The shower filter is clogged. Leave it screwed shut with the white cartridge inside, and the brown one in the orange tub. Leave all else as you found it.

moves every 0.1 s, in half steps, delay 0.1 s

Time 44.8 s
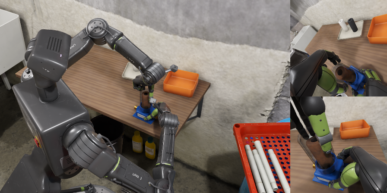C541 R504757511439568540554499584063t515504626i524582626m507582625r490543556l478542551e510745398 L500728513500600500538500407066t515494624i524413625m506413625r490460566l479461560e451657531

L497498502500560500500e474494531
Rt504538496 L497498500500534500500
hold
hold
Lt500494500i500505500m500505500
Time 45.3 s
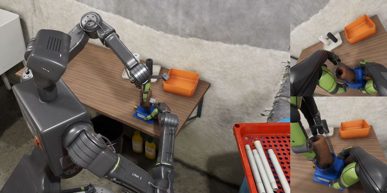C541 R504757511439568540554499584063t515504626i524582626m507582625r490543556l478542551e510745398 L500728514500600500491500400066t515494624i524413625m506413625r490460566l479461560e445654537

L497498500500496500500
Lt500494500i500505500m500505500
L498498501499496498500t500500501i500505500m500505500
L498498501t500501500i500505500m500505500
L498498501500498500500i500505500m500505500
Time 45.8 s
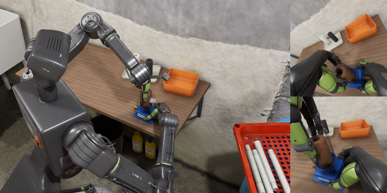C541 R504757511439568540554499584063t516504626i524582626m507582625r490543556l478542551e510745398 L500728514500600500494500400055t515489624i524419625m506419625r490460566l479461560e446654536

L497498500500496500500i500501500m500501500
L499498498500494500500t501482498i499507499m500507498r500500499l500499498
L499498498500480500500t503465493i498515497m500515495r500500497l501500497
L497498500502458499500t504456488i498522495m500521493l501500497
L497498500502430499500t505458488i498522495r500500497l501499497
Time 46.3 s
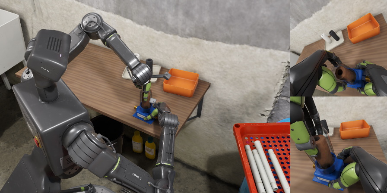C541 R504757511439568540554499584063t515504626i524582626m507582625r490543556l478542551e510745398 L500728514500600500502500400051t514487624i524422625m506421625r490460565l479461558e447655535

L497498500500410500500t505456486i497524494m499524492r500500497l501500497
L497496500500402500500r500500497l500500498e533544481
L498498501500400500500r500500497l500500498e529558495
L497498502500398500500
L497498502500398500500r500499497l500499498e514522492
